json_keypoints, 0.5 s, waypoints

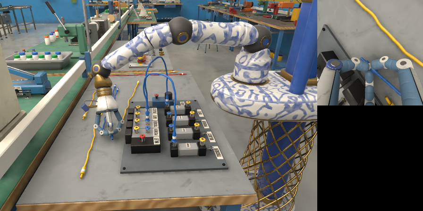R 648 197 821, -13 46 -88, 23 -85 -48, 8, tips 0 -11 129, 11 4 132, -12 5 132. Base. Camera 497 931 1309, -4 -89 -45, -100 4 -1
{"arm": {"points": [663.4, 141.9, 926.0, 644.7, 209.3, 827.5, 651.2, 185.6, 814.0], "thumb": [0.0, -10.9, 128.8], "index": [10.9, 4.0, 132.3], "middle": [-12.4, 5.4, 131.8]}, "base": [0.0, 0.0, 0.000]}

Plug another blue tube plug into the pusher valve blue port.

{"arm": {"points": [664.0, 141.3, 941.8, 646.1, 205.1, 841.3, 650.7, 188.2, 831.7], "thumb": [0.0, -10.4, 129.6], "index": [3.6, 1.8, 127.7], "middle": [-5.7, 3.7, 127.5]}}
